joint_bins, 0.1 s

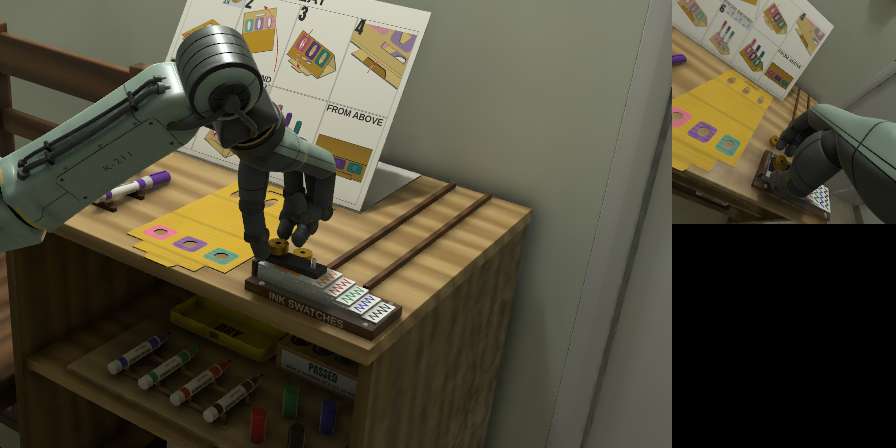R joints 37 7 120 28 -97 -36, 511 -186 63, 3 1 -100, 98 17 4, 34, tips 19 29 149, 31 82 150, 8 82 149, -13 48 80. Torso joints 583. Camera -122 -898 537, 65 63 -43, 73 -68 9

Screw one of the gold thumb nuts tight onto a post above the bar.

130 129 126 133 126 122 75 128 128 128 128 128 128 128 128 128 128 128 128 128
